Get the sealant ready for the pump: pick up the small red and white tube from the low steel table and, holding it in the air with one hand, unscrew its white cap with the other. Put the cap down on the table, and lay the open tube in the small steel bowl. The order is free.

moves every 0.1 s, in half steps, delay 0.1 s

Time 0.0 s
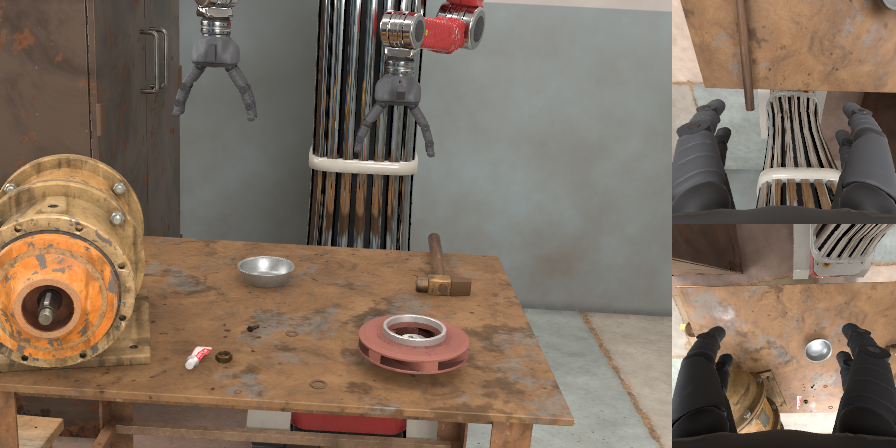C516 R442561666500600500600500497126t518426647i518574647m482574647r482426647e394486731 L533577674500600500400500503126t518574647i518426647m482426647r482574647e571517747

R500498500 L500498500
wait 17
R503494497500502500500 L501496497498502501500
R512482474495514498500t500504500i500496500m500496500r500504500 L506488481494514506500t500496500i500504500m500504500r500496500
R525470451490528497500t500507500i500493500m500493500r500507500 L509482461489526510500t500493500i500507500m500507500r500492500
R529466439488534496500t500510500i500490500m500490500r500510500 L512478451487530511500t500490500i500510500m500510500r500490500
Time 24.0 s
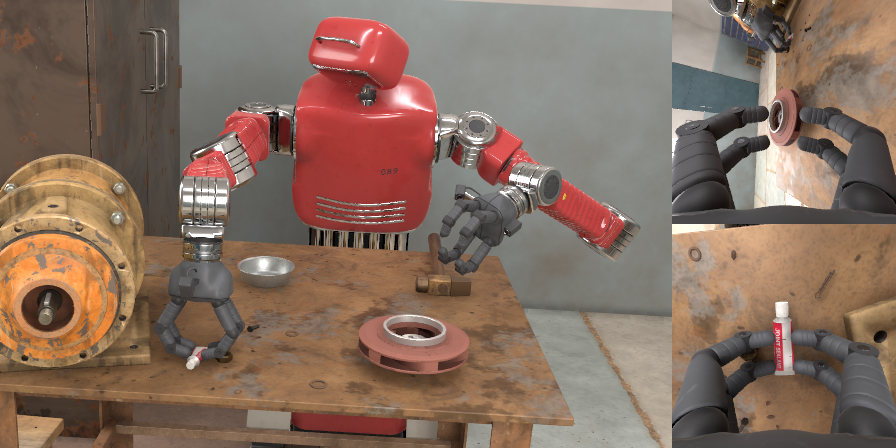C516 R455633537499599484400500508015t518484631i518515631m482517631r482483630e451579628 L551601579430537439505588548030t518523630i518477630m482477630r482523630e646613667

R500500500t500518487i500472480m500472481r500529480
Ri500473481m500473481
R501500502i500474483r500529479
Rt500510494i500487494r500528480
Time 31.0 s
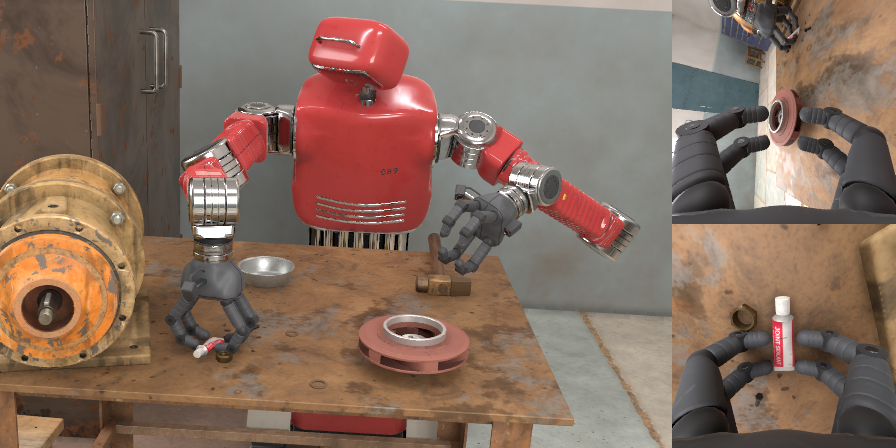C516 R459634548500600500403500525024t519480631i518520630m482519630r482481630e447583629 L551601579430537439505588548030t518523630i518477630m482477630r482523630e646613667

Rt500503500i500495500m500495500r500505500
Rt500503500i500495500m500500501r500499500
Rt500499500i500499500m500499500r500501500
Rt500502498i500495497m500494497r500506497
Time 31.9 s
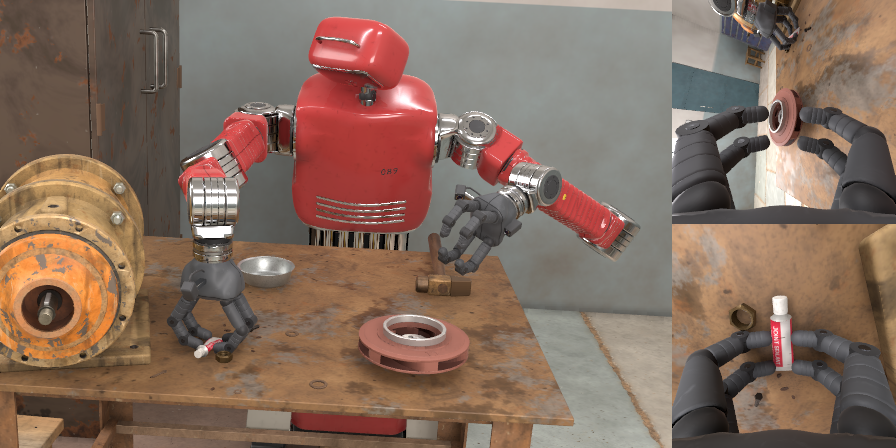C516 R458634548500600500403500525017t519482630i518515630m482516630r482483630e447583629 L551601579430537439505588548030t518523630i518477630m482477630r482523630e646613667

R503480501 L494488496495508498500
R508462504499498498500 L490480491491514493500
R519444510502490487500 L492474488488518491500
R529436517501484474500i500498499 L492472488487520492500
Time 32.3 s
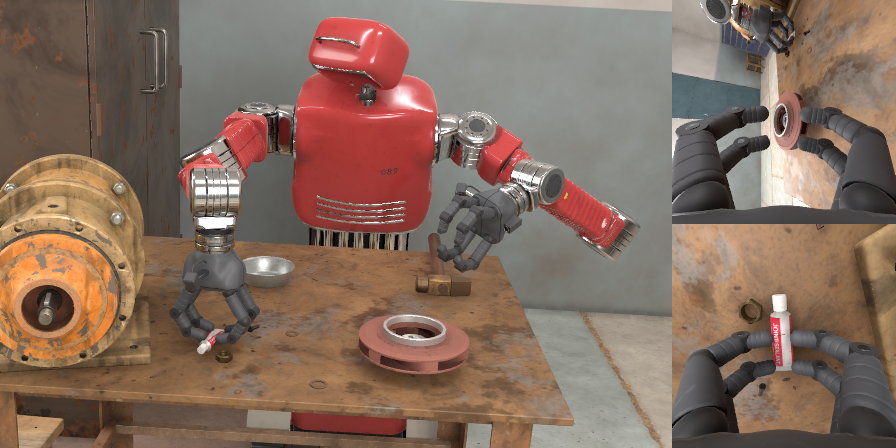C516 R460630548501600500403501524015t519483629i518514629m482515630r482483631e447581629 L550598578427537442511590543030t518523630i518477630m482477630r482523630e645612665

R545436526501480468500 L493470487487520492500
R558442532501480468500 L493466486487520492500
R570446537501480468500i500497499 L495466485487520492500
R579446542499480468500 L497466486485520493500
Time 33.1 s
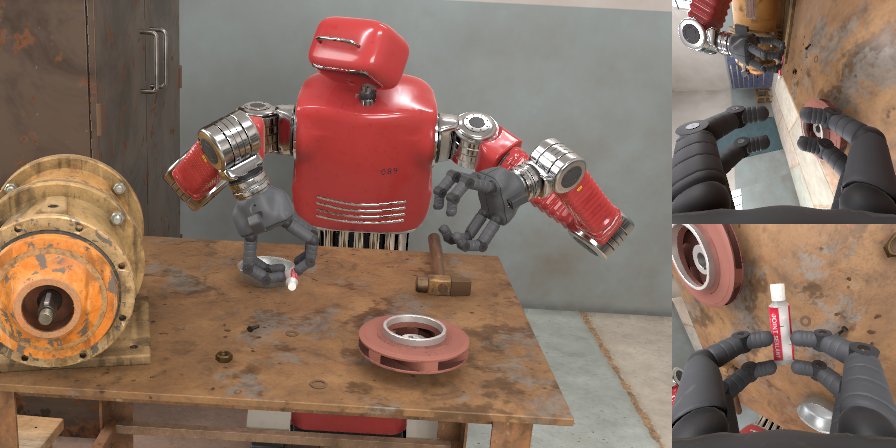C516 R490607563545589505411545496016t519483630i518514630m482515630r482484630e439586631 L547586572416535459531594516030t518523630i518477630m482477630r482523630e637608654

R590464545496484470500 L486480486485518495500
R593462546496484470500 L480480486483520495500
R589460547494484470500 L476486487484520497500
R589460547491486469500 L472492487482518498500
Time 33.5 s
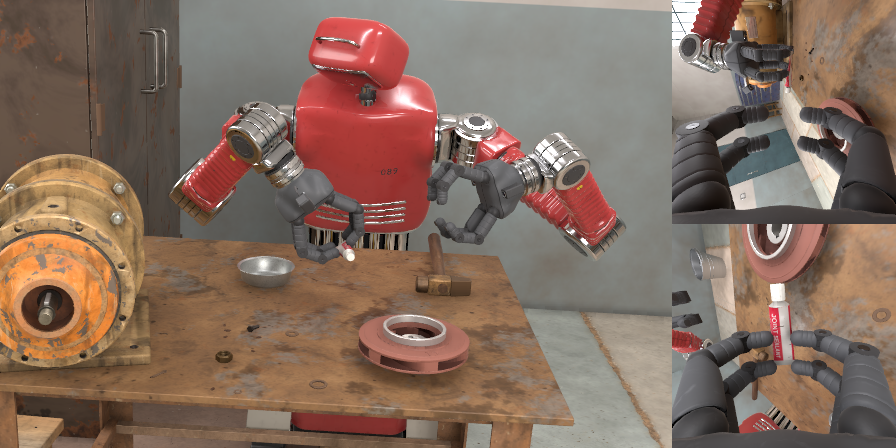C516 R511599573562578508424563483016t519483630i518514630m482515630r482484630e441593631 L543582569411533468535594500030t518523630i518477630m482477630r482523630e631607647

R586456544491486467500 L466498487482518498500
R580456542491486469500t500501500 L462502488485518499500
R549470525495492480500 L474502492491510499500
R515488507
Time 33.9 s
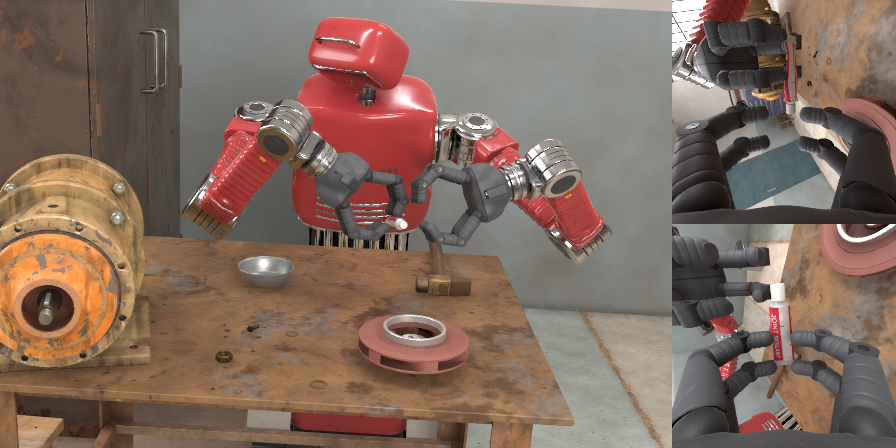C516 R529590582577563511442576472016t519483630i518514630m482515630r482484630e447600631 L535582566408531477535592484030t518523630i518477630m482477630r482523630e623607642

R501496502499500498500
L501498502500500500500
Rr500505497
hold
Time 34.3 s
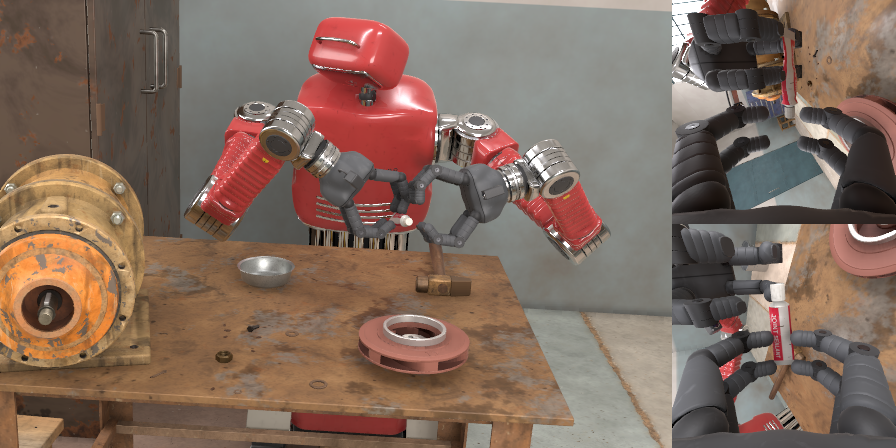C516 R529589582578562511443577472016t519483630i518514630m482515630r482484630e448601632 L535582566408531477535592484030t518523630i518477630m482477630r482523630e622607641

hold
L501496502
L501494502
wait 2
L501496502
Ri500498499
R501498502 L501498502
Re495496504 Le501494504
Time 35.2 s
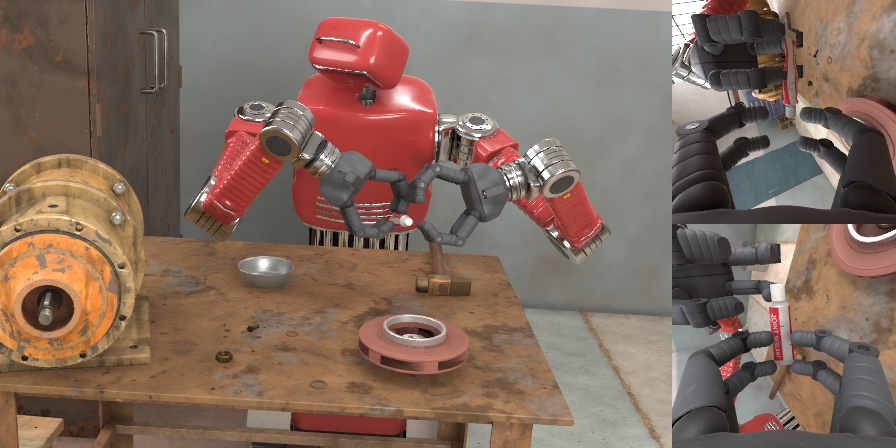C516 R529589582578562511443577472016t519483630i518514630m482515630r482484630e448601632 L535582566408531477535592484030t518523630i518477630m482477630r482523630e622607641

R501500502e496490508 Le501490508
Re498488511 L501498502e500488511
Re500488513 Le496488512
Re501484515 L500502500e495484515
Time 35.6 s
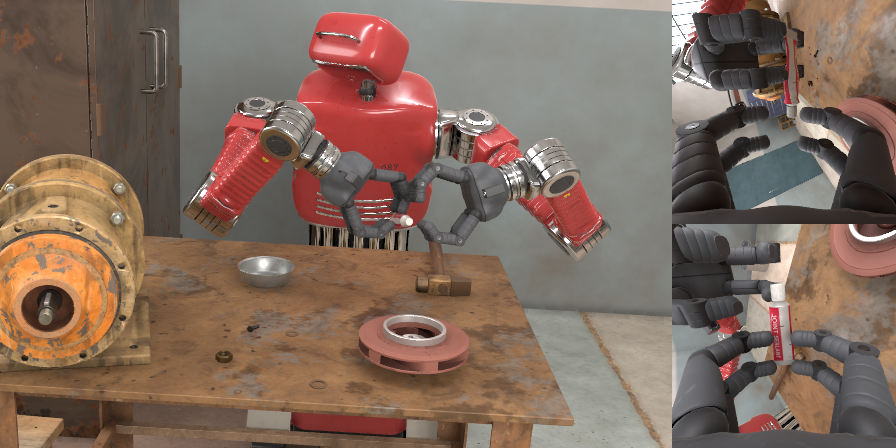C516 R529590582578562511443577471016t519483630i518514630m482515630r482484630e448599633 L535582566408531477535592483030t518523630i518477630m482477630r482523630e622605643

Re500478517 Le495478517
Re500476519 Le493476517
Re501474521 Le491476518
Re503472520 Le491474518
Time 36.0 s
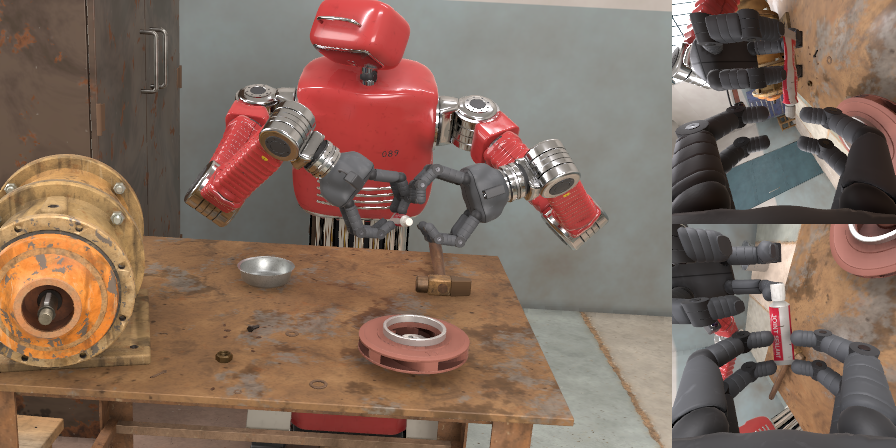C516 R529590582578562511443577471016t519483630i518514630m482515630r482484630e448595637 L535582566408531477535592484030t518523630i518477630m482477630r482523630e621600646

Re503472520 Le493472517
Rm500495497e503470520 Le491472518
Re504470518 Le491472516
R499496503e503472516 L499496503e490474514
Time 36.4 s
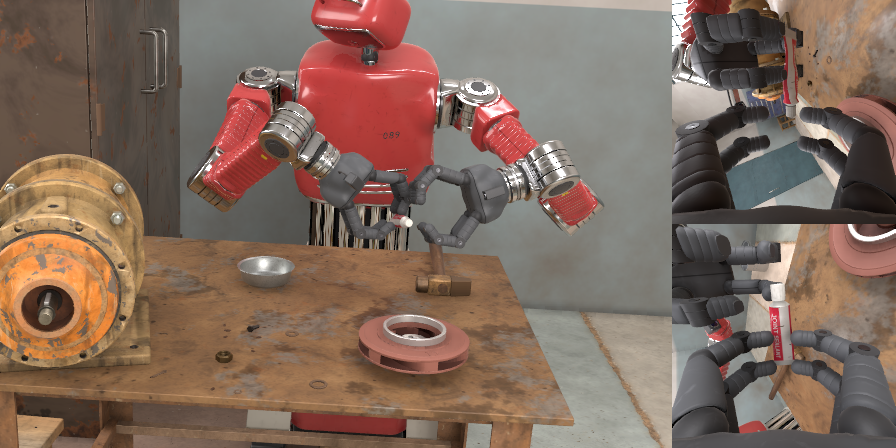C516 R529590582578562511443577471016t519483630i518514630m482515630r482484630e448588641 L535582566408531477535592484030t518523630i518477630m482477630r482523630e619594650

Re505476513 Le491478512
Re504476511 L501496502e493480511
R501494502e503480509 L501492502e494482508
Re504486505 Le496488506
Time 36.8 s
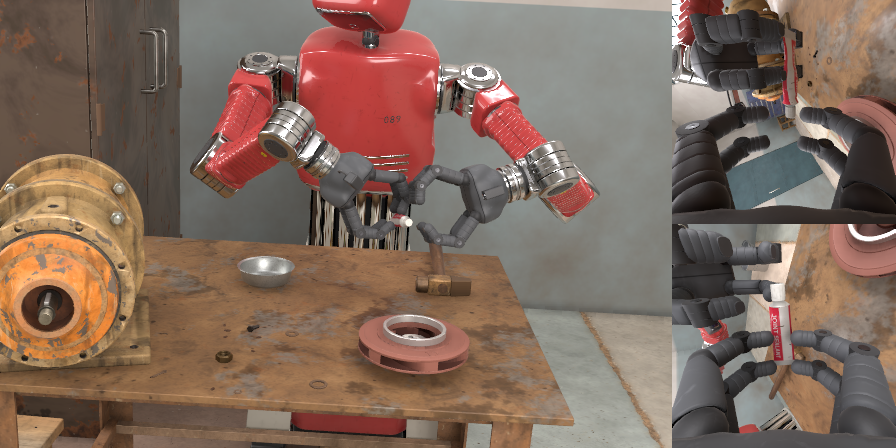C516 R529590582578562511443577472016t519483630i518514630m482515630r482484630e449583644 L535582566408531477535592484030t518523630i518477630m482477630r482523630e617589653

R501494502
hold
hold
hold
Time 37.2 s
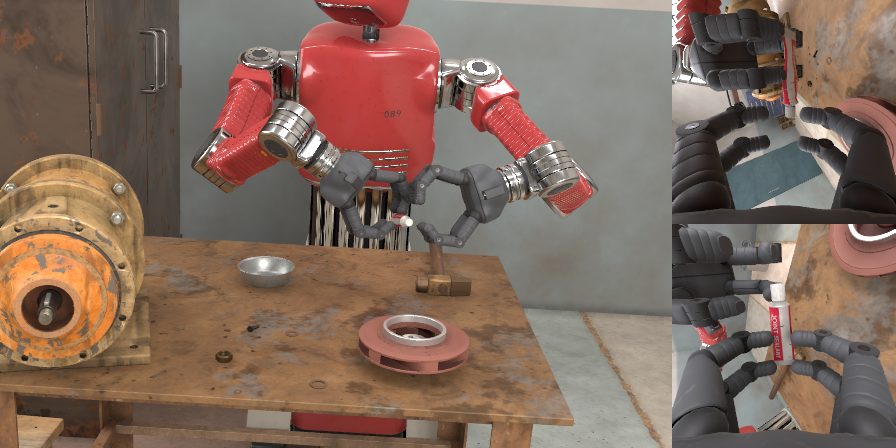C516 R529590582578562511443577472016t519483630i518514630m482515630r482484630e449581645 L535582566408531477535592484030t518523630i518477630m482477630r482523630e617588653

hold
hold
R498498505499506498500 L496496501t500498500i500502500m500502500r500497500
R495498510497514497500 L492498501i500502499m500502499r500497499
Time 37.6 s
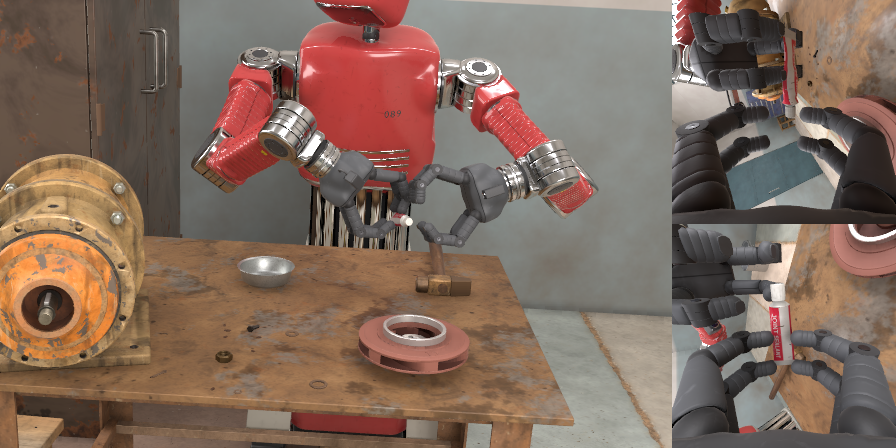C516 R529589582578562510443577472016t519483630i518514630m482515630r482484630e449581645 L535582566408531477535592484030t518523630i518477630m482477630r482523630e617587653

R494498513497516497500 L485502499t500493497i500512495m500512495r500488495
R498494511499514496500 L480504497t500498500i500502500m500502500r500498500
R498496507499508496500 L479504495t500498499i500504499m500504499r500495499
R499496504 L482504496t500492497i500511496m500511496r500489496
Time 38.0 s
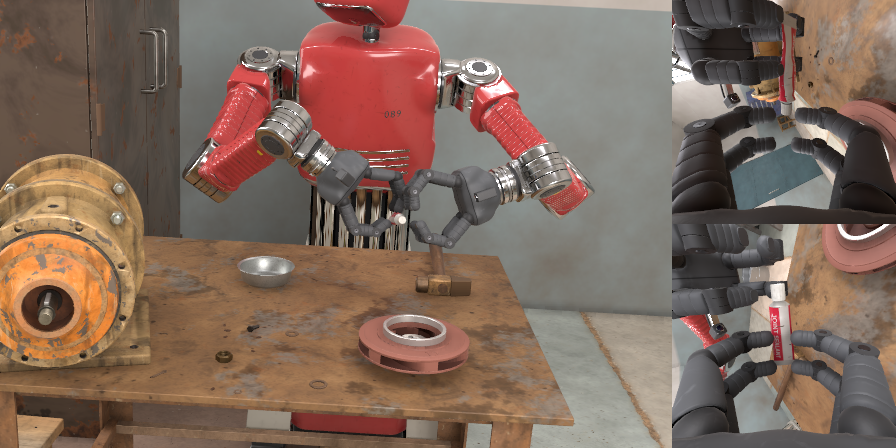C516 R529590584580560501442578477016t519483630i518514630m482515630r482484630e444587648 L531583565408531477535592484019t518518629i518483628m482483628r482516628e615588653

R501496504500500500500 L487502498t500502501i500499502m500499502r500501502
Lt500502502i500496503m500496503r500505503
Rm500494496 L501496502t500505503
hold
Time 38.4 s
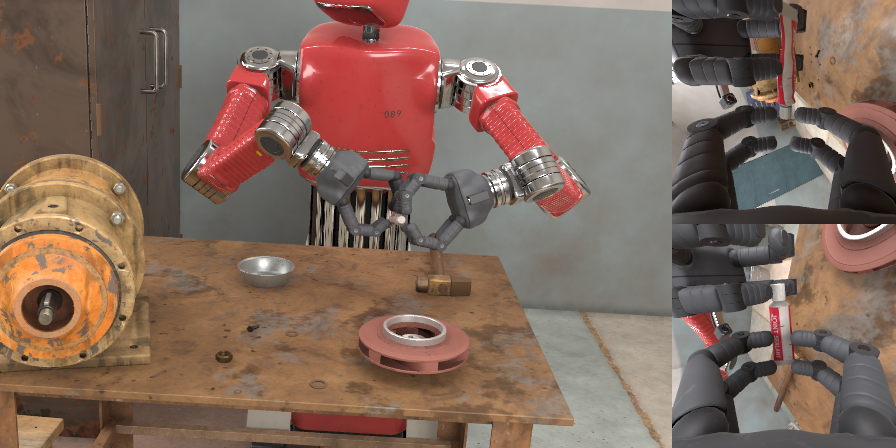C516 R529590584580560500442578477016t519483630i518514630m482515630r482484630e444588649 L529584565408531477535592484020t518518630i518483630m482483630r482517631e613588652

Lr500502500
hold
Lt500494500i500504500m500504500r500496500
Li500505500m500505500r500495500
Li500505500m500505500r500495500
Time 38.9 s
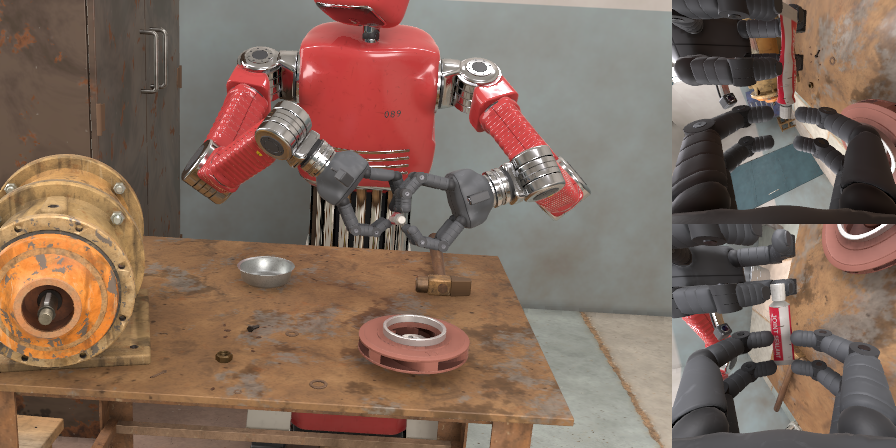C516 R529590584580560500442578477016t519483630i518514630m482515630r482484630e444588649 L529584565408531477535592484015t518515631i518484631m482484631r482516631e613588652

Lt500497500i500505500m500505500r500495500
Lt500497500i500505500m500505500r500495500
Lt500502500i500505500m500505500r500495500
Li500505500m500505500r500495500
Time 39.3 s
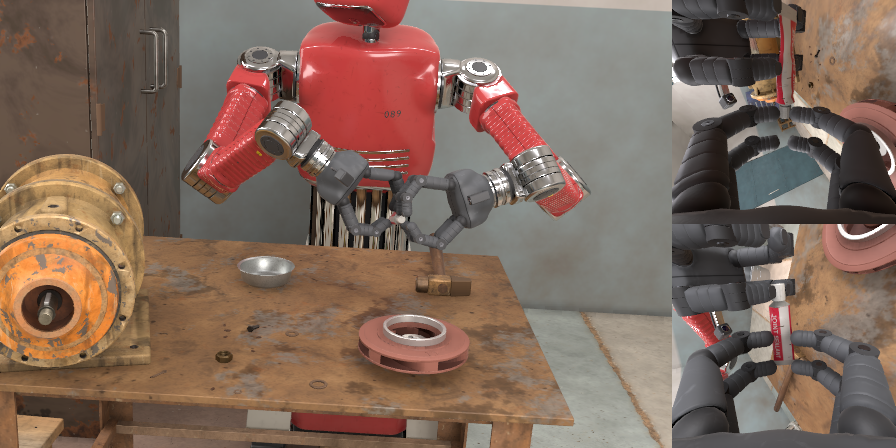C516 R529590584580560500442578477016t519483630i518514630m482515630r482484630e444588649 L529584565408531477535592484008t518513631i518489631m482489631r482511631e613588652

Li500500499m500505500r500495500
Lm500505500r500495500
Lt500495497i500507496m500505496r500495496
Lt500487493i500518489m500515489r500485489
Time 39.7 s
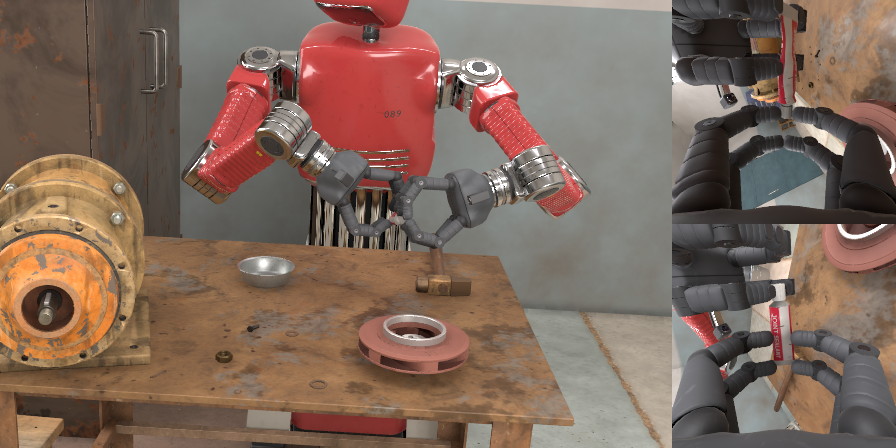C516 R529590584580560500442578477016t519483630i518515630m482515630r482484630e444588649 L529584565408531477535592484010t518515631i518489630m482493631r482507631e613588652

Lt500481488i500526481m500523480r500477480
Lt500481488i500528479m500524480r500476480
Lt500481487i500529478m500525480r500475480
Li500529477
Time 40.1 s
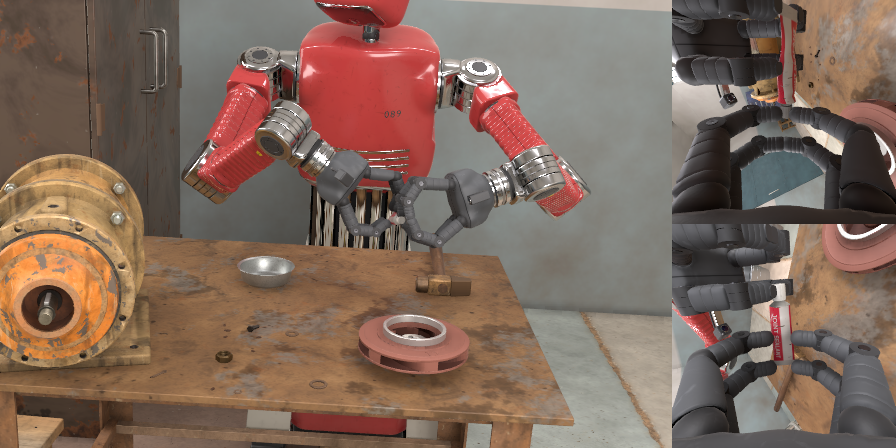C516 R529590584580560500442578477016t519483630i518515630m482515630r482484630e444588649 L529584565408531477535592484006t518512631i518491631m482495629r482505629e613588652

Li500529476
hold
Ri500499500m500497498r500503499
R501496502499500498500i500499500m500499500r500501500 L498496501499500503500
Rt500499500i500501500m500501500r500499500
R500496500499498496500 L501498502499500503500
R500496500500498494500t500498500i500502500m500502500r500498500 L501496502498502507500
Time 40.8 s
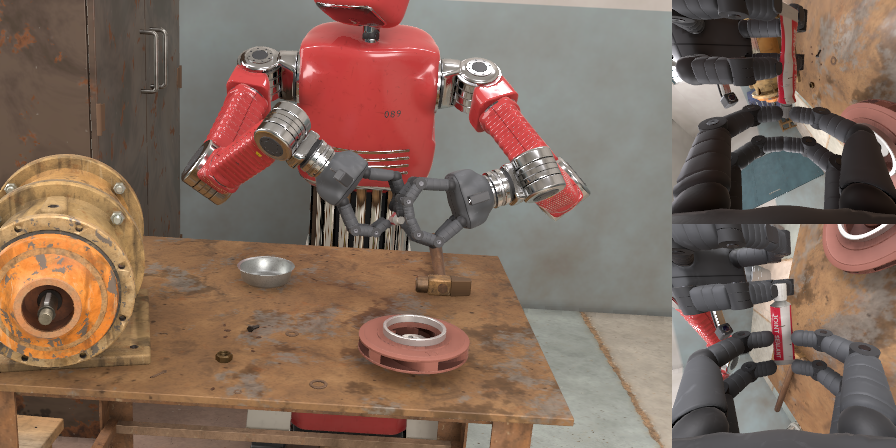C516 R529590584581559500443579477017t519483630i518516630m482516631r482484630e444588649 L529584565407530477534592483005t518512631i518491632m482495629r482505629e613589652

R500498500502496489500t500498500m500502500r500498500 L499498503498504511500
R501498497503492478500t500495500i500506500m500506499r500495500 L498498501495506523500
R502498495504488464500t500494500i500508500m500509499r500494500 L498498501494508536500
R504498492505486454500i500509500m500509499 L499500503493510547500i500529474
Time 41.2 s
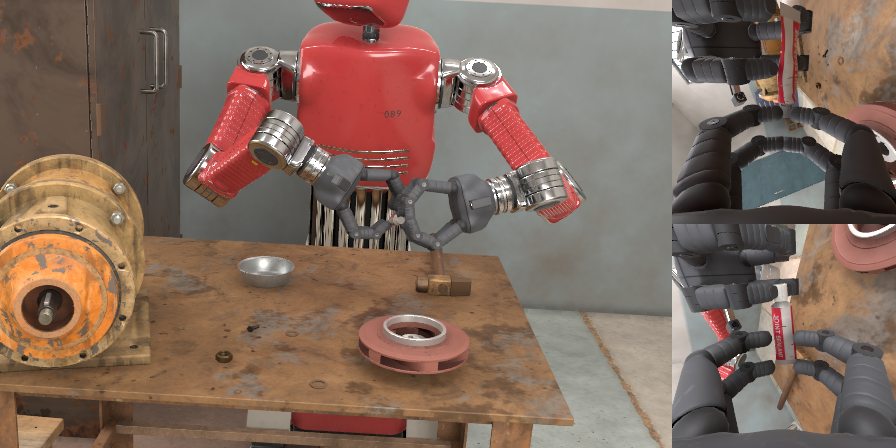C516 R529589584588548505455586476024t519479630i518519630m482520630r482480630e446592651 L529584565404517480521596480005t518512630i518491632m482495629r482505629e608594653

R506498492506484451500i500505500 L499498503492512549500
R506498494506484451500t500499501i500501501m500501501r500498501 L500498500490512550500
R504496494505484449500 L500498500490512550500
R503496497503486454500m500498501 L498500501492510543500
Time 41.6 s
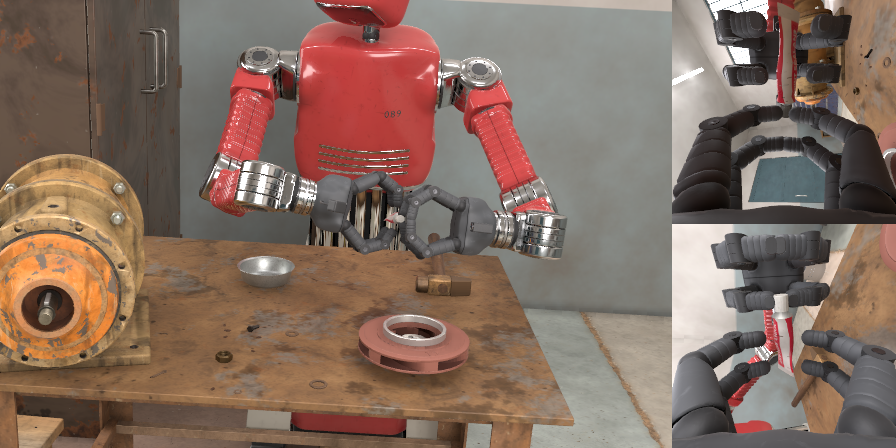C516 R530588582598512518492597477034t519475630i518525631m482526630r482476630e455593650 L529583565403479489483595474005t518512631i518491632m482495629r482505629e595599653

R504494499503490465500 L498496501494508536500
R504496499503494478500 L499496503496506525500
R502496499500496489500
Lt500482487i500529473
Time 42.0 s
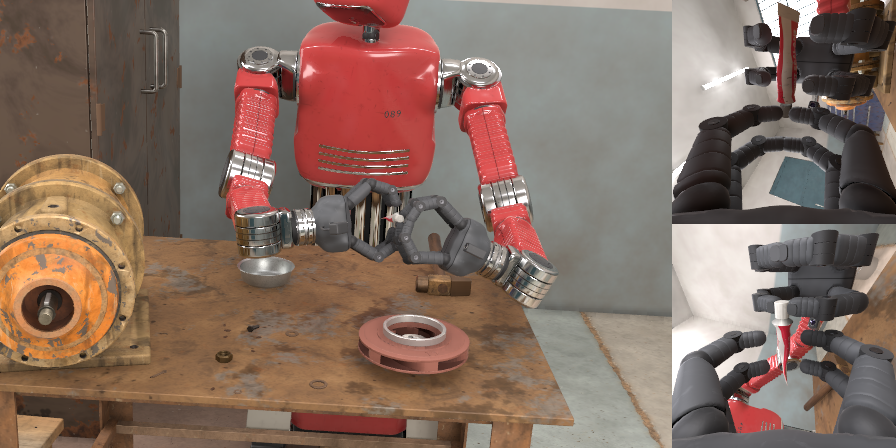C516 R531587582596490524516597479033t519475631i518524631m482525631r482476631e461590649 L529583565409458495461588472005t518512631i518491632m482495629r482505629e587596649

hold
hold
R496496501501498502500t500503500i500496500m500496500r500504500
R494494500499494503500t500505500i500495500m500495500r500505500
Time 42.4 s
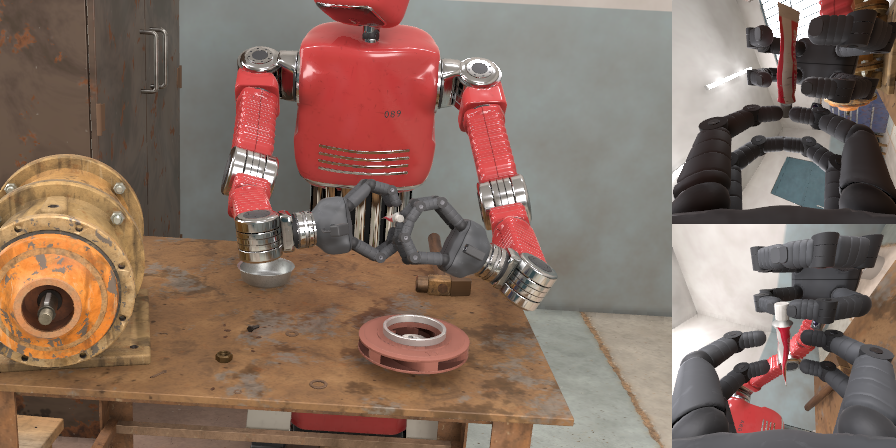C516 R531587582596489525517596479033t519475631i518524631m482525631r482476631e461588648 L529583565410457495460587472005t518512631i518491632m482495629r482505629e587596649

R494494502i500495500m500495500r500505500
Rt500503500i500494500m500495500r500505500
R499498503t500502500i500495500m500495500r500505500
Rt500503500i500495500m500495500r500505500
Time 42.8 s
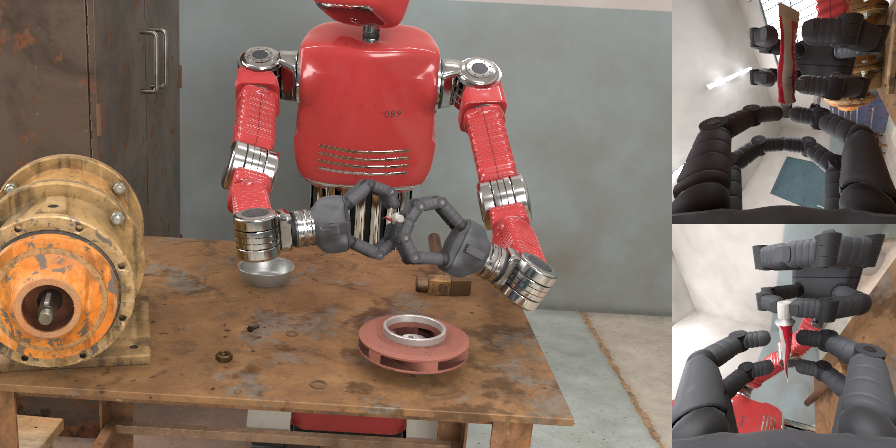C516 R530587582596490528517596479023t519480631i518519631m482520631r482481631e462585647 L529583565410457495460587472005t518512631i518491632m482495629r482505629e587596649

Rt500503500i500494500m500495500r500505500
Rt500504500i500494500m500495500r500505500
Rt500504500i500497500m500495500r500505500
Rt500504500i500500499m500495500r500505500
